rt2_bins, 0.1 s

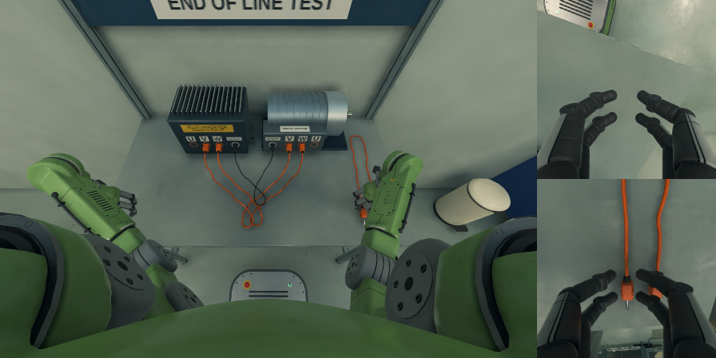R 397 -367 43, -3 0 -100, -8 -100 0, 26, tips 18 -21 146, 18 21 146, -18 21 146, -18 -21 146. L 341 491 111, 0 0 -100, -30 95 0, 27, tips 19 22 146, 18 -21 147, -18 -22 147, -18 22 146. Base. Head 0 61. Camera 98 1 775, 49 0 -87, 0 -100 0

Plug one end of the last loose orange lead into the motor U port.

0 128 128 123 128 128 128 202 128 128 128 128 128 128 128 128 128 128 128 128 128 128 128 128 128 128 201 128 128 128 128 128 128 128 128 128 128 128 128 128 128 128 128 128
